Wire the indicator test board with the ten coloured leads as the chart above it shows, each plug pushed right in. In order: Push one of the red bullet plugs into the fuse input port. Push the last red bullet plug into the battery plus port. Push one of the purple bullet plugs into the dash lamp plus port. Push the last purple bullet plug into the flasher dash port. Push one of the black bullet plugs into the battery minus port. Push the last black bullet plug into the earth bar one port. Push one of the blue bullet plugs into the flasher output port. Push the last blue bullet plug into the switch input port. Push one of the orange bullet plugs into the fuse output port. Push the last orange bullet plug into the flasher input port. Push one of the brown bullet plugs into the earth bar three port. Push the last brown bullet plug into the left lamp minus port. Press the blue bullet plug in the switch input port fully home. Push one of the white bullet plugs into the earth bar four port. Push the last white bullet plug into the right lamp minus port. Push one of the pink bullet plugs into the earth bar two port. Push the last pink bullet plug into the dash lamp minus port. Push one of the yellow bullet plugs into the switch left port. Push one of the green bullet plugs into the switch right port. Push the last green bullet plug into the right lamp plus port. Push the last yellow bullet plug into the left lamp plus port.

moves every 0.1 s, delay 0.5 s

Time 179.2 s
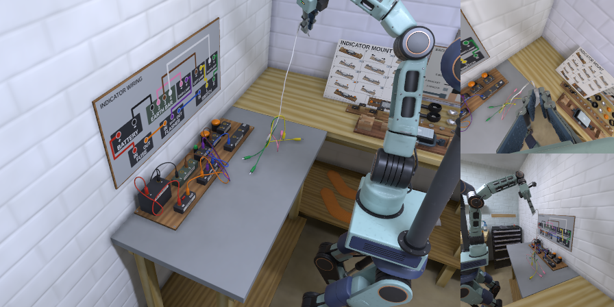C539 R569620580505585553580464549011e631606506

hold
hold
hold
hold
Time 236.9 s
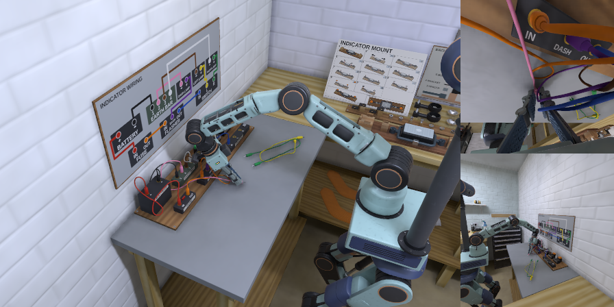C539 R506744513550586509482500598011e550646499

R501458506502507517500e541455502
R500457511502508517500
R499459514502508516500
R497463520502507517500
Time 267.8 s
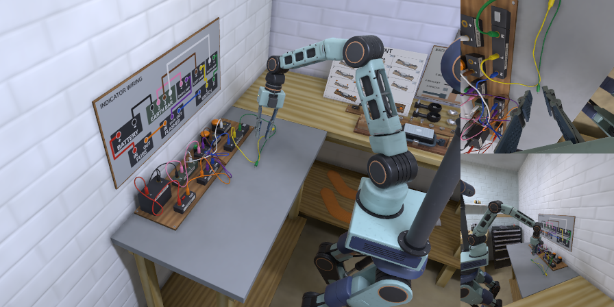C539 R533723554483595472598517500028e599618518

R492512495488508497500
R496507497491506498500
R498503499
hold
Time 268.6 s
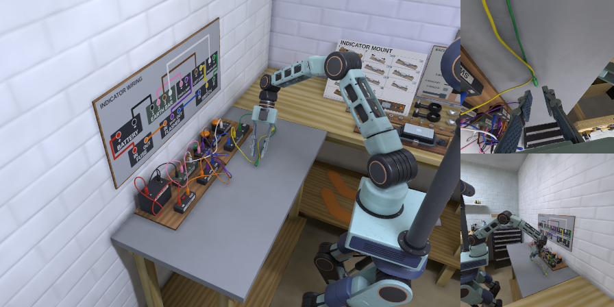C539 R528737545482579441596500471028e592636532

R497514491501501500500
R497517493
R500514498
R501510501
R501505502
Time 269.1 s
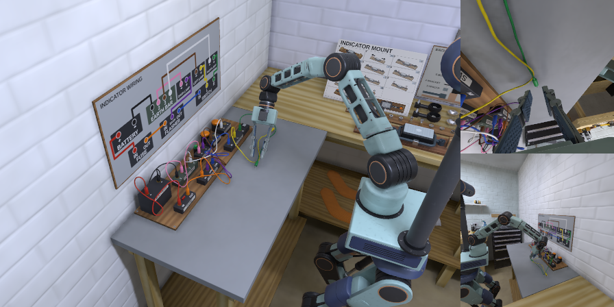C539 R528738544482578441596500471022e592636533

R501502505
R502500506
R502500505
R501500503
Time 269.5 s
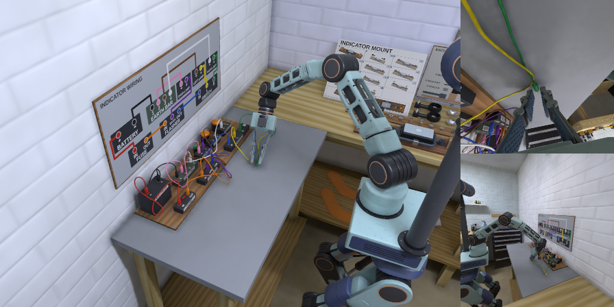C539 R527744542482579441595500470018e591638533

hold
hold
R500500500500500500482
hold
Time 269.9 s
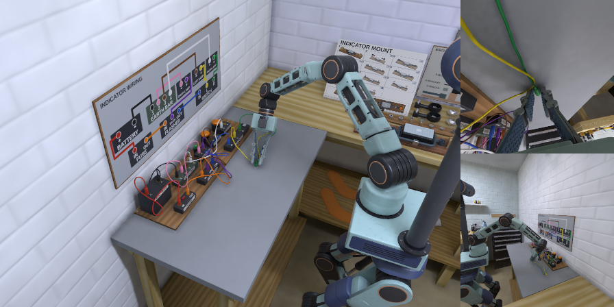C539 R528745544482579441595500470018e591639534

hold
hold
hold
hold
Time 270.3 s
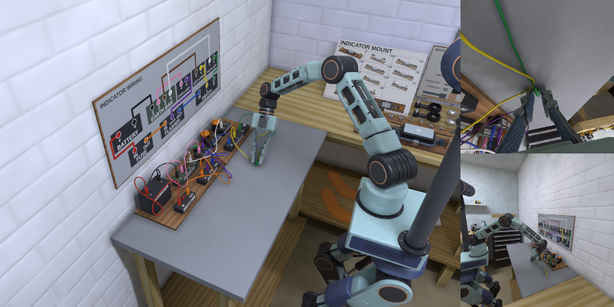C539 R528745545482579441595500470018e591639534

hold
hold
R500495500
R500487499
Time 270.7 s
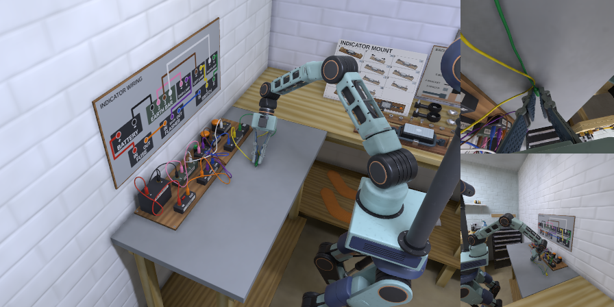C539 R528745545482579441595500470011e591639534

R499475499e506488495
R499464500
R499458502
R499453504
R501454508
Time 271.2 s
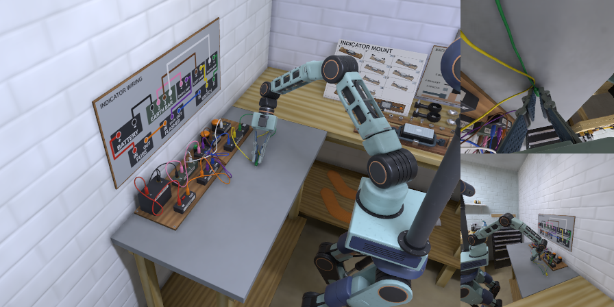C539 R528741544482579441595500470011e591638533

R502454513
R504456517
R505457521
R505459522
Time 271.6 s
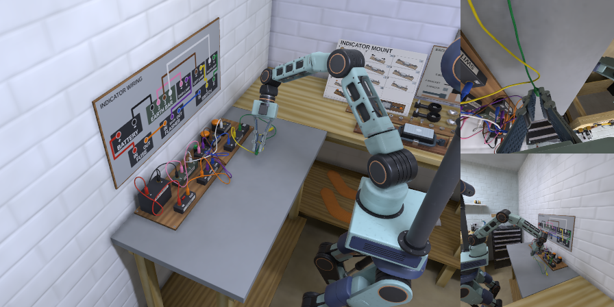C539 R528723546482579442595500470011e594630529

R505461523
R504466520
R504472516
R503481511
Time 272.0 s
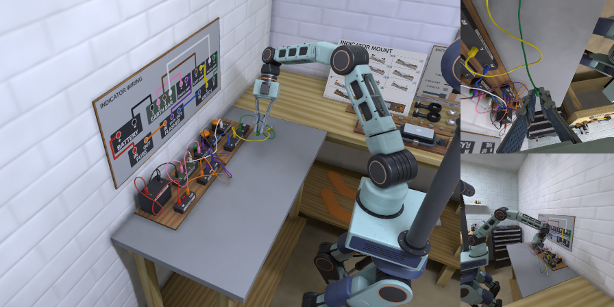C539 R529706552482579442595500470011e595628527

R502488507
R500496503
hold
hold
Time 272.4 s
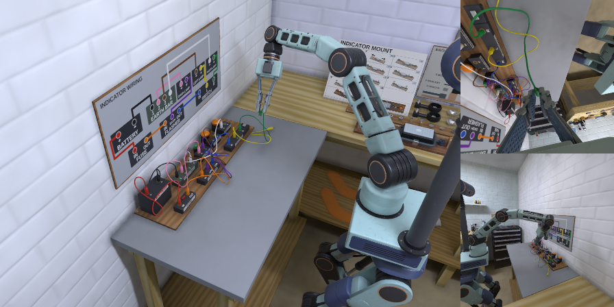C539 R531690561482579442595500470011e594632530

R500500500
hold
hold
R498501502503497501500
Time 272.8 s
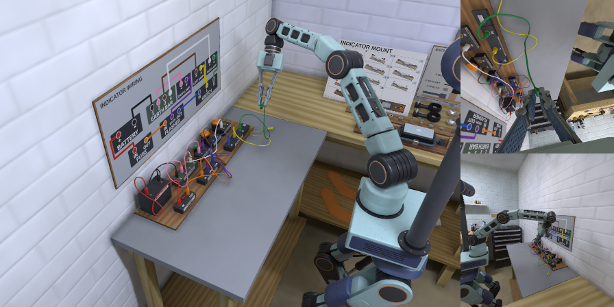C539 R531687563482579441595500470011e593634531

R496503504507495503500
R493506506511493505500
R491508509514491506500
R489510512515489506500
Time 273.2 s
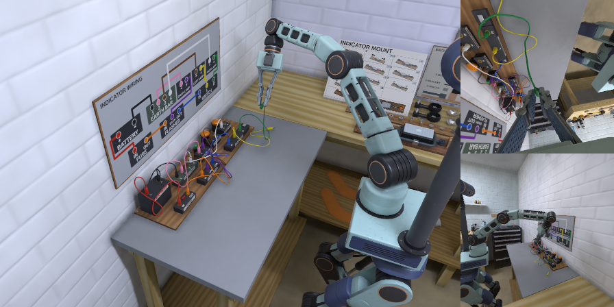C539 R531687563482579441595500470011e593634531

R488511514515489506500
R487511514515489507500
R487511514515490507500
R487511514515490507500
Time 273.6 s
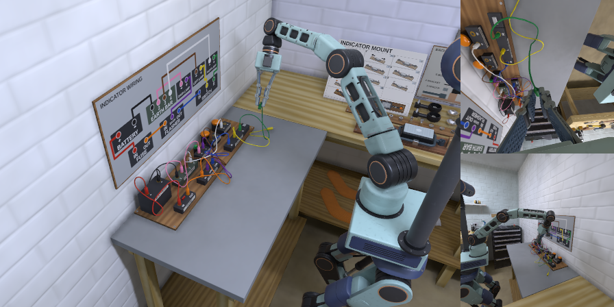C539 R528690566482587454598511483011e593630529

R488512514515490507500
R488511514516490507500e508489494
R488512515516490507500e508491494
R488512515515490507500e506492494
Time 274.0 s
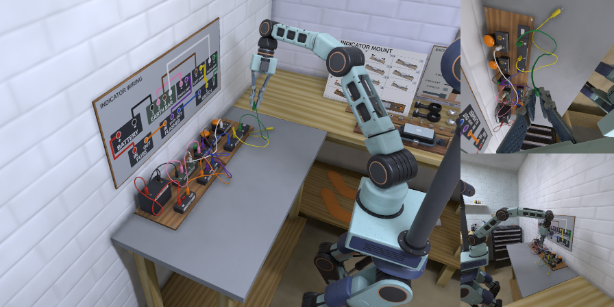C539 R522695572479593470597523503011e592627525

R488513515515489506500e505492495
R488512515515489507500e506493496
R488512515515490507500e507494497
R489513515515490507500
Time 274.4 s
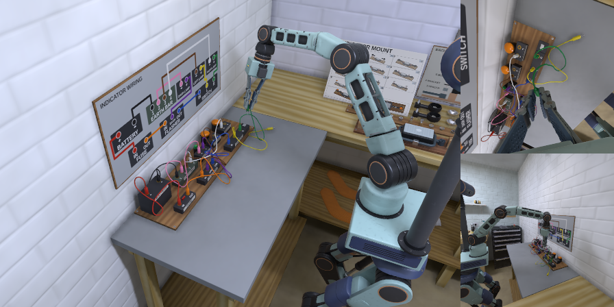C539 R517700578473595486593529521011e594623523

R488513514515490507500
R488514515516490507500
R488514515516489506500
R488515514515489506500
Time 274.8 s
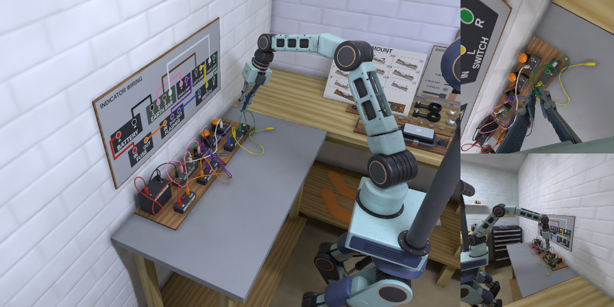C539 R512705584465594502585531543011e597621521

R488517514515490507500
R488518512515490507500
R489518512515490507500
R489520511514489507500
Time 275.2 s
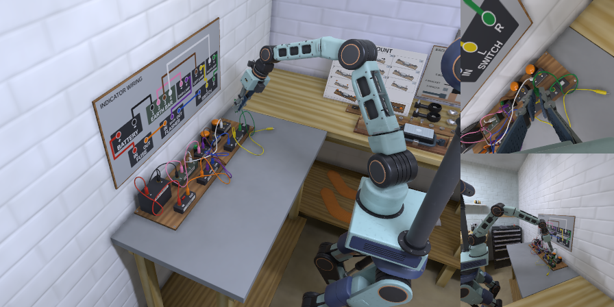C539 R506711590454587516573527562011e599621522

R490521510514489507500
R492519507515489506500
R493517504514490506500
R495511502508494504500
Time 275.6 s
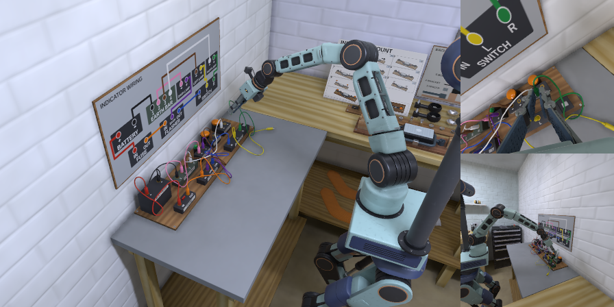C539 R501718595443577527560518578011e602625527

R497506502503498502500
R499503500
hold
hold
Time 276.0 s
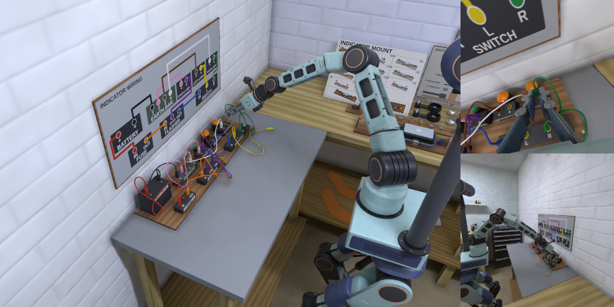C539 R497727599430564532545504589011e609634537

hold
R500501500502500504500
R500502499505500508500
R502503499506500509500
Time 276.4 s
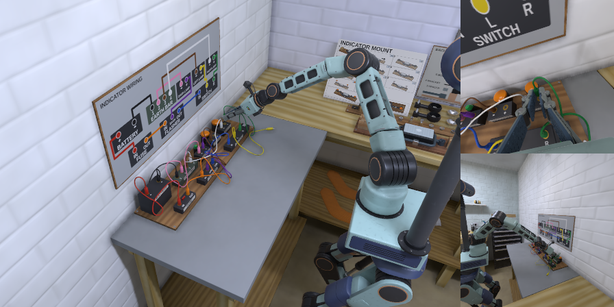C539 R496728599429563532544503590011e610637539

R501503498506500509500
hold
R500500500501499502500
hold
hold
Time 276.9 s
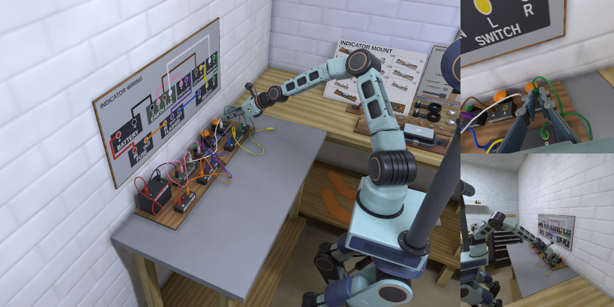C539 R497728599424554536544502590011e615641542

hold
R499502499500501500500
R500504499
R500505500
